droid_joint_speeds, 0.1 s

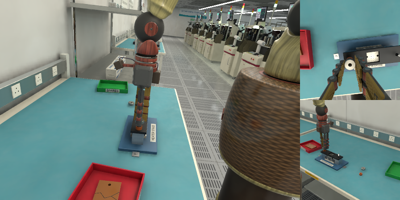R joints -30 18 44 96 -1 22 -166, 452 248 957, 0 0 -100, 29 -96 0, 27. Torso joints 388. Camera 228 767 1257, 33 -86 -38, -91 -39 11

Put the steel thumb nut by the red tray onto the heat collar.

[-0.01, 0.01, 0.01, 0.00, 0.00, -0.02, 0.02, 0.84, 0.000]
